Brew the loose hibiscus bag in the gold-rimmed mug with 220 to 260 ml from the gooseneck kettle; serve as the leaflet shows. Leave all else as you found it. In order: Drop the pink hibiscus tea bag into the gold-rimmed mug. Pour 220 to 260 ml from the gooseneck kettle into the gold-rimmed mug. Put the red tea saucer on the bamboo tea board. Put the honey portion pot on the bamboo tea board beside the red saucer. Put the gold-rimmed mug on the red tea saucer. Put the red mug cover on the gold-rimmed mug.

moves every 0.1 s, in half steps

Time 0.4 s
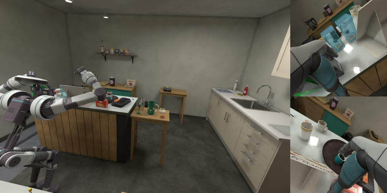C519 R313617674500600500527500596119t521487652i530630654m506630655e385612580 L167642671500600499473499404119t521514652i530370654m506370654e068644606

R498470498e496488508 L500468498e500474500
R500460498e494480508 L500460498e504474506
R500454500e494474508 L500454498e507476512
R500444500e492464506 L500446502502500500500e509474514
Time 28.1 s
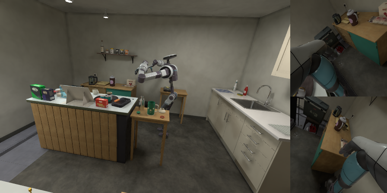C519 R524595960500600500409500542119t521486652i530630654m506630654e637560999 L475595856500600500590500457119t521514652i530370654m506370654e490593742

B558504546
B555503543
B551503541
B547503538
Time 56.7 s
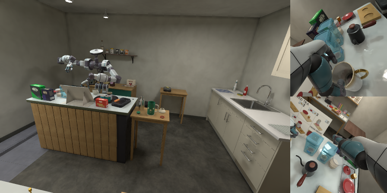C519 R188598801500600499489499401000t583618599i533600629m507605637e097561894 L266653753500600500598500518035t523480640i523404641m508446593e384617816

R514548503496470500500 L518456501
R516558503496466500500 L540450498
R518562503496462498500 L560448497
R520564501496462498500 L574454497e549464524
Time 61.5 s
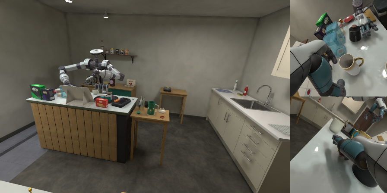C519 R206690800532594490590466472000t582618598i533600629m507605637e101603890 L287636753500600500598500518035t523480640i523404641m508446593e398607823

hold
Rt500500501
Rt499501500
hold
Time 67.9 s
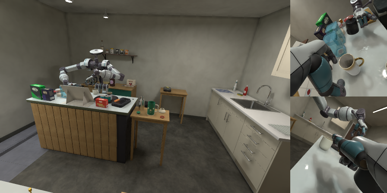C519 R211673799556582487578443473000t584618597i532552588m507556576e101607897 L287637753500600500598500518035t523480640i523404641m508446593e398607823

R500494500i500500495m500502496
Ri500500495m500502496
Ri500500495m500502496
Ri500500495m500502496
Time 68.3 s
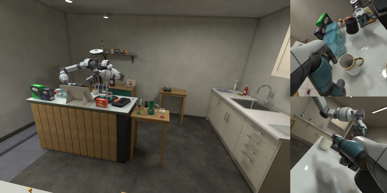C519 R211673799556582487577443473000t585618597i532550586m507555574e101608898 L287636753500600500598500518035t523480640i523404641m508446593e398607823

Ri500500495m500502496
Rm500502496
Ri500500495m500502496
Rm500502496
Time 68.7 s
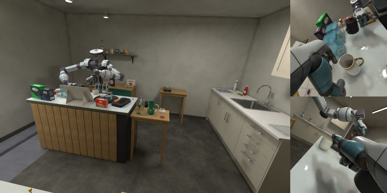C519 R211673799556582487577443473000t585618597i532550584m507554571e101608898 L287636753500600500598500518035t523480640i523404641m508446593e398607823

R500496502496500504500m500502496
Ri500500495m500502496
hold
Rm500502497
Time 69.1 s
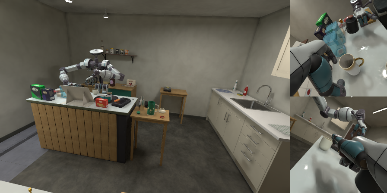C519 R211672799555582486578443474000t586617597i532549583m507553568e101608898 L287636753500600500598500518035t523480640i523404641m508446593e398607823

Ri500500495
hold
hold
hold
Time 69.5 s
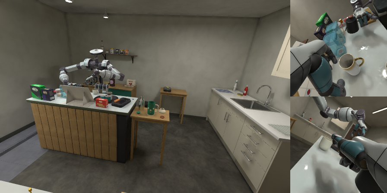C519 R211672799556582486578443474000t586617597i531548582m507553568e101608898 L287636753500600500598500518035t523480640i523404641m508446593e398607823

Ri500500495
hold
hold
hold
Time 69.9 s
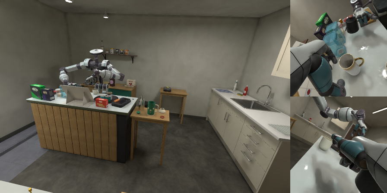C519 R211672799556582486578443474000t586617597i531548582m507553567e101608898 L287636753500600500598500518035t523480640i523404641m508446593e398607823

hold
hold
hold
hold
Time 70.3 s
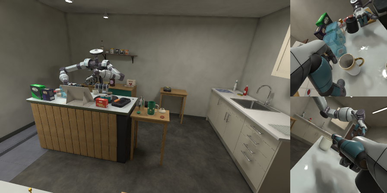C519 R211672799556582486578443474000t586617597i531548582m507553567e101608898 L287636753500600500598500518035t523480640i523404641m508446593e398607823

hold
hold
hold
hold
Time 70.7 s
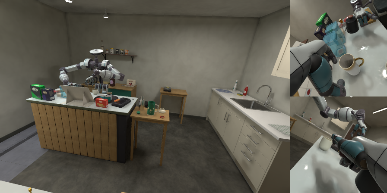C519 R211672799556582486578443474000t586617597i531548582m507553567e101608898 L287636753500600500598500518035t523480640i523404641m508446593e398607823

hold
hold
hold
hold
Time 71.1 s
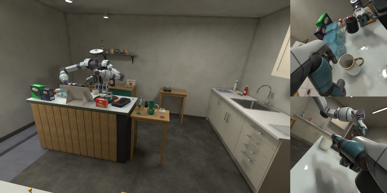C519 R211672799556582486578443474000t586617597i531548582m507553567e101608898 L287636753500600500598500518035t523480640i523404641m508446593e398607823

hold
R506496498
R512494497
R524494495500500504500
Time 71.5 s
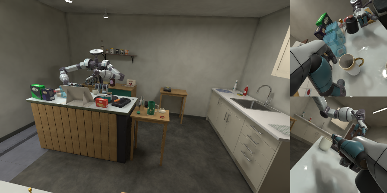C519 R213672799556582486578443474000t586617597i531548582m507553567e101608897 L287636753500600500598500518035t523480640i523404641m508446593e398607823

R532492495502502504500
R544492492502502504500
R552490490504502504500e510500460
R565490489504502504500e514498449
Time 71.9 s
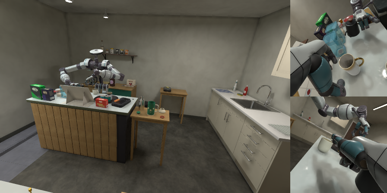C519 R223671797554583490578445470000t586617597i531548582m507553567e103609891 L287636753500600500598500518035t523480640i523404641m508446593e398607823

R569490487506504504500e517494443
R573490485506504504500e521492437
R573492485504504504500e523488435
R567492487504502504500e523486437
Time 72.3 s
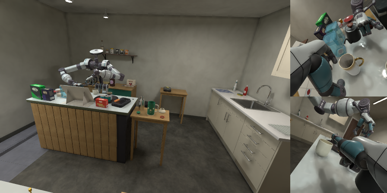C519 R238670794554584493578448465000t586617597i531548582m507553567e108609878 L287636753500600500598500518035t523480640i523404641m508446593e398607823

R559492489504502504500e523482441
R546496492502502504500e518482449
R538494492500502502500e516482457
R526496495500502502500e511484468
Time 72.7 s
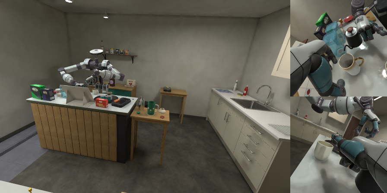C519 R248670792553585496577449462000t586617597i531548582m507553567e112607868 L287637753500600500598500518035t523480640i523404641m508446593e398607823

R518496495e509486476
Re505488488
hold
R498494500
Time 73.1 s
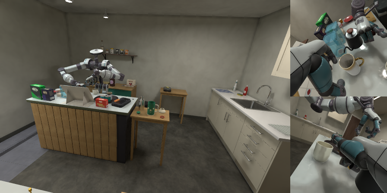C519 R250670791553585496577450462000t586617597i531548582m507553567e113606866 L287636753500600500598500518035t523480640i523404641m508446593e398607823

hold
hold
R500498500498498504500
R500500498500496504500
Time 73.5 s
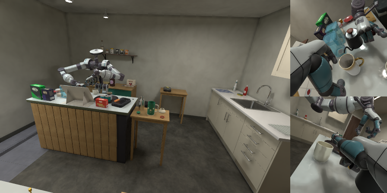C519 R250670792553585497578450462000t586617597i531548582m507553567e113606865 L287636753500600500598500518035t523480640i523404641m508446593e398607823

R498502498500492502500
R498504498502490502500
R496504500504490504500
R496498498506494508500
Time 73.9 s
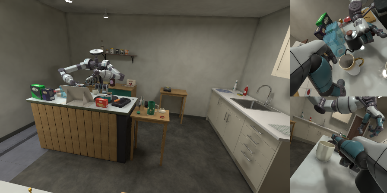C519 R249671791553585503580452465000t586617597i531548582m507553567e115608864 L287636753500600500598500518035t523480640i523404641m508446593e398607823

R496494502505496514500
R494492504505498518500e504442466
R494488504505500518500e504436466
R494488502505500518500e506434466
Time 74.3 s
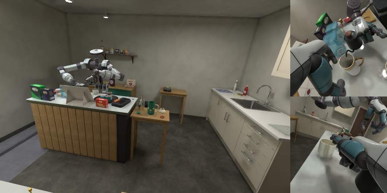C519 R248670792544589509585462463000t586617597i531548582m507553567e115600858 L287636753500600500598500518035t523480640i523404641m508446593e398607823

R494488502503500514500e505444472
R494490500502500510500e505458480
R496494502500500508500e503474488
Re502484492
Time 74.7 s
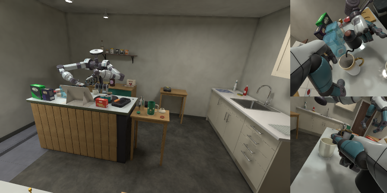C519 R247669793539591512587468462000t586617597i531548582m507553567e116592855 L287636753500600500598500518035t523480640i523404641m508446593e398607823

Re502490496
Re502492496
Re502490496
Re502492496
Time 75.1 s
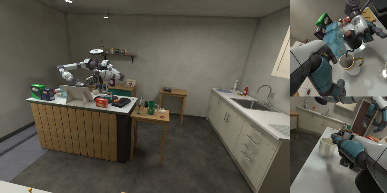C519 R247669793539591512587468462000t586617597i531548582m507553568e116592855 L287636753500600500598500518035t523480640i523404641m508446593e398607823

Re502492498
Re500492498 L500500502
Re500492498
Re500494498
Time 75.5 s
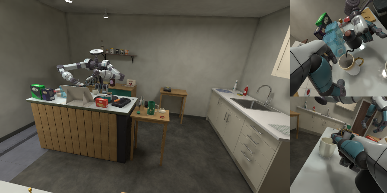C519 R247670793539591512587468462000t586617597i531548582m507553568e116592855 L287637753500600500598500518035t523480640i523404641m508446593e398607823

Re500492498
Re502492496
Re502492496
Re502490496
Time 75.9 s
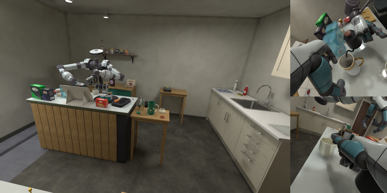C519 R247669793539591512587468462000t586617597i531548582m507553568e116592855 L287636753500600500598500518035t523480640i523404641m508446593e398607823

Re502492498
Re502492496
Re500492498
Re500492496
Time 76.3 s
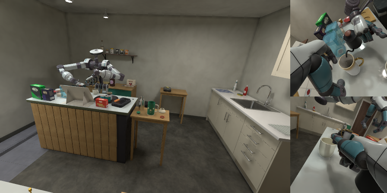C519 R247669793539591512587468462000t586617597i531548582m507553568e116592855 L287637753500600500598500518035t523480640i523404641m508446593e398607823

Re500492498
Re502492496
Re502492498
Re502492496
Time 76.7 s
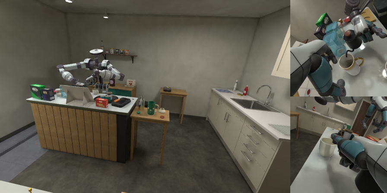C519 R247669793539591512587468462000t586617597i531548582m507553568e116592855 L287636753500600500598500518035t523480640i523404641m508446593e398607823

R500498500e500492496
Re500492496
Re500492498
Re502492498
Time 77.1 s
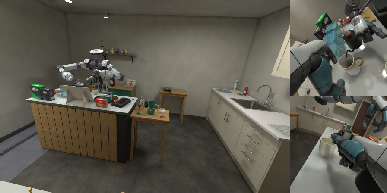C519 R247669793539591512587468462000t586617597i531548582m507553568e116592854 L287636753500600500598500518035t523480640i523404641m508446593e398607823

Re502492498
Re500492498
Re500492498
Re500490496
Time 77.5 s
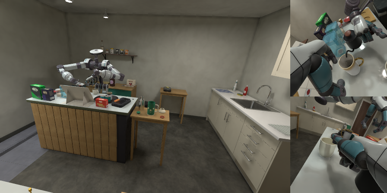C519 R247669793539591512587468462000t586617597i531548582m507553568e116592855 L287637753500600500598500518035t523480640i523404641m508446593e398607823

R498494500498500504500e502482492
R498492502500500506500e505472486
R498486500502500510500e509456478
R498486502505500516500e513442471
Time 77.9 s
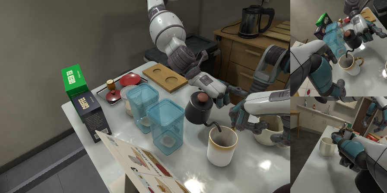C540 R563634380535592486536473411000t586617597i531548582m507553568e511554514 L563602323500600500583500444035t523480640i523404641m508446593e692573296

R499482501516500509500e489432464
R497480503518500511500e492428461
R499478501518500511500e494430460
R500478503516500509500e497436463
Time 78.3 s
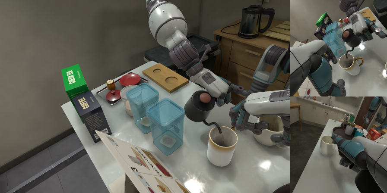C540 R562631381531595498537486408000t586617597i531548582m507553568e509542507 L563602323500600500583500444035t523480640i523404641m508446593e692573296

R500482503512500508500e498448470
R499484501508500506500e500460476
R499490501505500506500e500474484
R499492499e501482489
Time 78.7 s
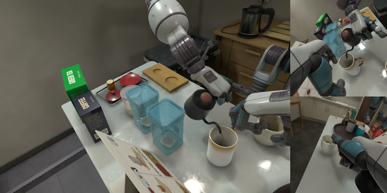C540 R562629381530595504537492407000t586617597i531548582m507553568e509535503 L563602323500600500583500444035t523480640i523404641m508446593e692573296

Re501488492
Re502486493
R500496500501500504500e500488494
R500494500e500488494
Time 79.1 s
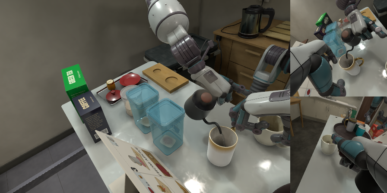C540 R562628381529595505537493407000t586617597i531548582m507553568e509534502 L563602323500600500583500444035t523480640i523404641m508446593e692573296

Re500488494
R499494501e502486496
Re500486494
R500494500501500504500e500488494
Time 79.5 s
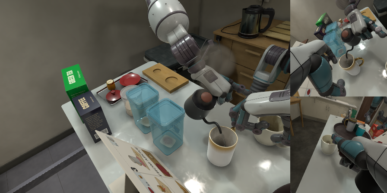C540 R562628381529595505537494407000t586617597i531548582m507553568e509533501 L563602323500600500583500444035t523480640i523404641m508446593e692573296

Re501488492
Re500486494
R500494500e502486496
Re502488496
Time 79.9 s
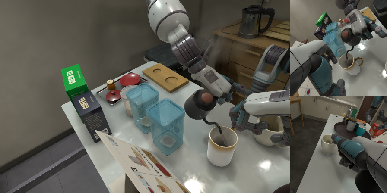C540 R563628381529595506537495407000t586617597i531548582m507553568e509533501 L563602323500600500583500444035t523480640i523404641m508446593e692573296

R499494501501500504500
R497494500
R499494499
hold
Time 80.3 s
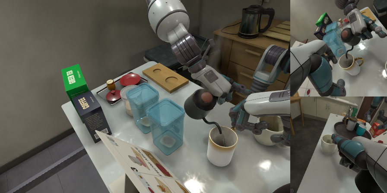C540 R562628381529595507537496407000t586617597i531548582m507553568e509532500 L563602323500600500583500444035t523480640i523404641m508446593e692573296

R500494500
R500494500501500504500e500488494
R500494500e501488492
Re501488492
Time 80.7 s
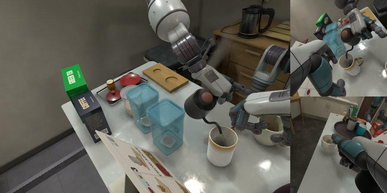C540 R562627381529595509537497407000t586617597i531548582m507553568e509531500 L563602323500600500583500444035t523480640i523404641m508446593e692573296

R500494500e502488493
Re502486493
R500494500501500504500
hold
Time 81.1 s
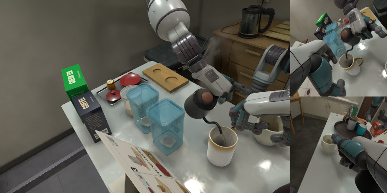C540 R562627381528595509537498407000t586617597i531548582m507553568e509530499 L563602323500600500583500444035t523480640i523404641m508446593e692573296

hold
hold
R499494501501500504500
hold
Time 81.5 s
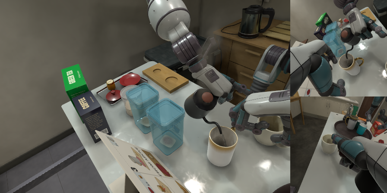C540 R562626381528595511537499407000t586617597i531548582m507553568e509529498 L563602323500600500583500444035t523480640i523404641m508446593e692573296

hold
R500496500
hold
R500494500501500504500
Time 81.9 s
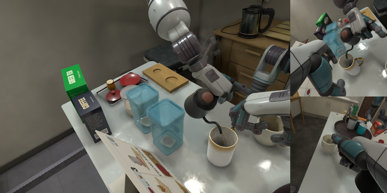C540 R562626381528595511537500407000t586617597i531548582m507553568e509529498 L563602323500600500583500444035t523480640i523404641m508446593e692573296

R500494500
hold
hold
R499494499500500503500
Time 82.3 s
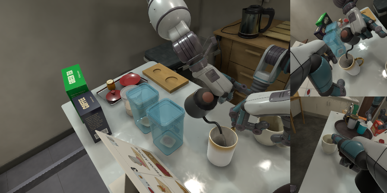C540 R562626381528595512537501407000t586617597i531548582m507553568e509528497 L563602323500600500583500444035t523480640i523404641m508446593e692573296

hold
R499494499501500504500
hold
R501494499
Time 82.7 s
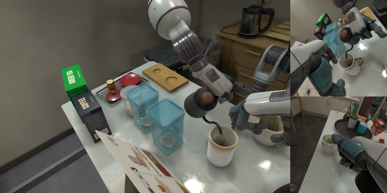C540 R562626381527595513537502407000t586617597i531548582m507553568e509527496 L563602323500600500583500444035t523480640i523404641m508446593e692573296

hold
R500494500501500504500
hold
hold
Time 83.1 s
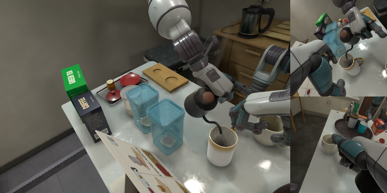C540 R562625381527595514537503407000t586617597i531548582m507553568e509526496 L563602323500600500583500444035t523480640i523404641m508446593e692573296

R500496500
hold
R500494500501500504500e502490493
Re502488493
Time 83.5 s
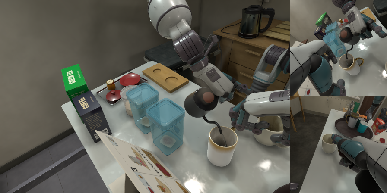C540 R562625381527595515537504407000t586617597i531548582m507553568e509526496 L563602323500600500583500444035t523480640i523404641m508446593e692573296

Re502488493
R499494499e502488496
R499494499500500503500e502490496
Re502488493
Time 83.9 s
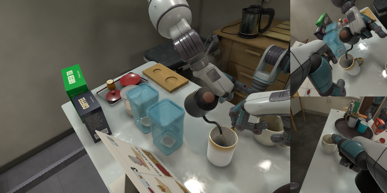C540 R562624381527595516537505407000t586617597i531548582m507553568e509525495 L563602323500600500583500444035t523480640i523404641m508446593e692573296

R500496500
hold
hold
hold
